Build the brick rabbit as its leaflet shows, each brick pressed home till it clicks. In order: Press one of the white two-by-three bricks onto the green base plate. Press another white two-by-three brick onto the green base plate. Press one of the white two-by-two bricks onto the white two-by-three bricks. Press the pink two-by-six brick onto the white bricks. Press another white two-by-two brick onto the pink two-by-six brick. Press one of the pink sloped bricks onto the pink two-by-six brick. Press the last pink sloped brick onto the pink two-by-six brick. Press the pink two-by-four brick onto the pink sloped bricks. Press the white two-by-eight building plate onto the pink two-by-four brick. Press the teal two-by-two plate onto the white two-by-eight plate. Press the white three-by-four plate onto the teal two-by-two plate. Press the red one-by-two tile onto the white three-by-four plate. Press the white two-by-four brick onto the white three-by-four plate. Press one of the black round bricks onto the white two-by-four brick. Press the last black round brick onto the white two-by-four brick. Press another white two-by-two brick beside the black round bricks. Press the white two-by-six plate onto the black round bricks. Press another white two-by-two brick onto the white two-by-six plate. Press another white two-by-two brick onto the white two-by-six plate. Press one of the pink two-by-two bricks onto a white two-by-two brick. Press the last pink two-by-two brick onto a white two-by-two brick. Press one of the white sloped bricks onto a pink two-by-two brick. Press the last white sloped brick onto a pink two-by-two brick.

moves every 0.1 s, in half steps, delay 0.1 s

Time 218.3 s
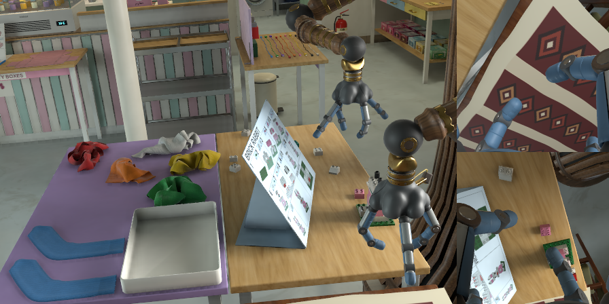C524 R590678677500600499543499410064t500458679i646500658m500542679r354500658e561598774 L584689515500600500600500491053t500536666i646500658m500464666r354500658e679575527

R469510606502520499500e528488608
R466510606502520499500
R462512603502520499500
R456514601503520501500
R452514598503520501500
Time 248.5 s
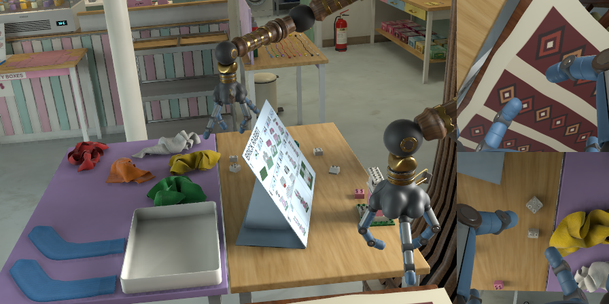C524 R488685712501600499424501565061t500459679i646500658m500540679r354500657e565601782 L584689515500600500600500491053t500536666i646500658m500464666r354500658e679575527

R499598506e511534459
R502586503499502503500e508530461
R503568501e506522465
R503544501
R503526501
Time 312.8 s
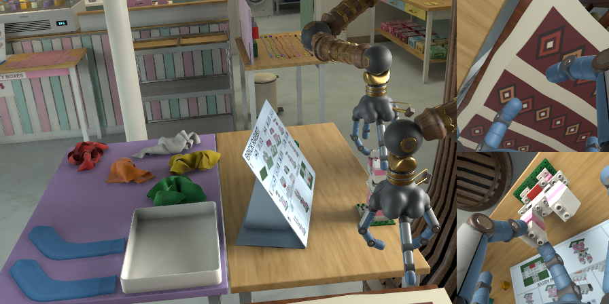C524 R597674622500600500400500501026t500477678i616500677m500522678r384500676e569606724 L584689515500600500600500491053t500536666i646500658m500464666r354500658e679575527

R499506503i499500500r501500500
R502504503m500468480
R506502501
R505500504
R503500505
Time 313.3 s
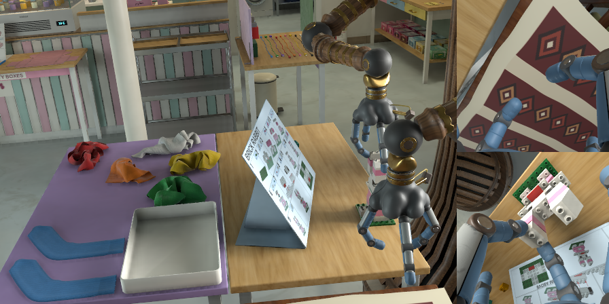C524 R597676622500600500400500500025t500477678i616500677m500522678r384500676e570606723 L584689515500600500600500491053t500536666i646500658m500464666r354500658e679575527

hold
R501502502
R501506502
R501510502
R501512502
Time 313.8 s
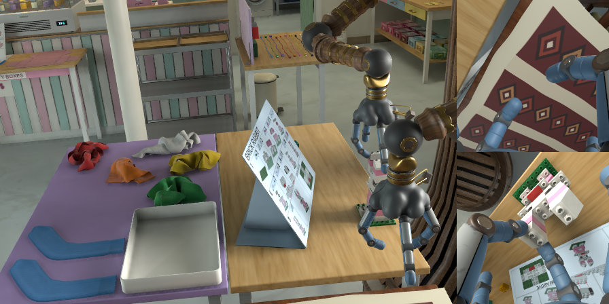C524 R597677622500600500400500500025t500477678i616500677m500522678r384500676e570607724 L584689515500600500600500491053t500536666i646500658m500464666r354500658e679575527

R500514500
R501512497e502496492
R501514497
hold
hold
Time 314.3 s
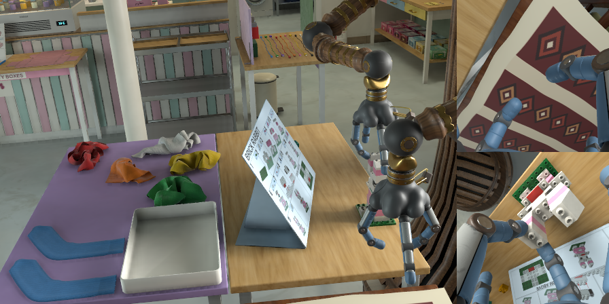C524 R597678622500600500400500499025t500477677i616500677m499522678r384500676e570606723 L584689515500600500600500491053t500536666i646500658m500464666r354500658e678575527

R501506502
R501500502
R501500502
Rm500468479r500500501
R502500503
hold
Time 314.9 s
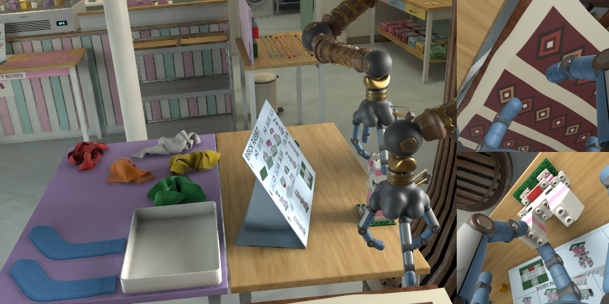C524 R597677622500600500400500499025t500477677i616500677m500522678r384500677e570606723 L584689515500600500600500491053t500536666i646500658m500464666r354500658e679575527

Rt500516491m500475485r501500500
Rt500506497m500491496
R503498501500498500500t500499500m500501500r499500499
Rt500499500m500501500
R504496502t500499500m500501500r499500500
R503484505t500498500m500502500
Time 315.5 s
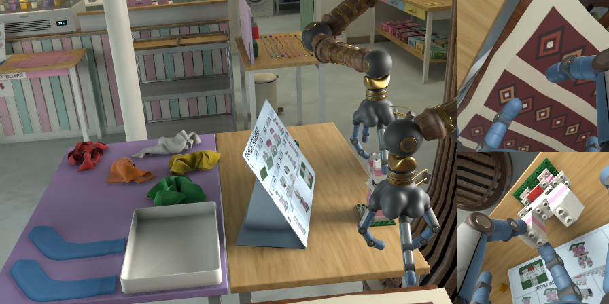C524 R597677622500600500400500499029t500475678i616500677m500524679r384500677e570606723 L584689515500600500600500491053t500536666i646500658m500464666r354500658e679575527

R502470513t500494500i506500497m500506500r495500498
R500466536t500488500i518500491m500513500r484500491
R497472562t500486500i520500488m500515500r478500487e480494546
R496482586t500491500i519500488r482500488e480500568
R493488600t500496501i513500490r487500490e484506582
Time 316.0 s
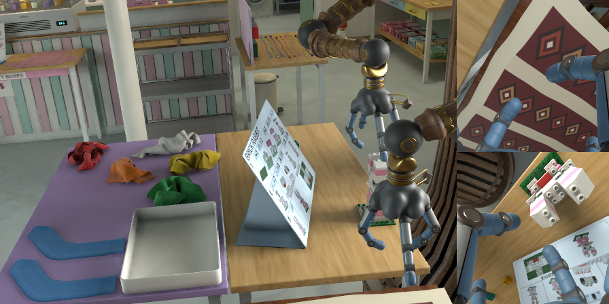C524 R597670631500600499400500499056t500461678i633500667m500537678r365500667e567605730 L584689515500600500600500491053t500536666i646500658m500464666r354500658e679575527

R494488604i509500493e489506589
R496486603i504500496r492500493e492504586
R496486600i505500496e495500584
R496486593r497500497e498496580
R496486579r495500496e500494567
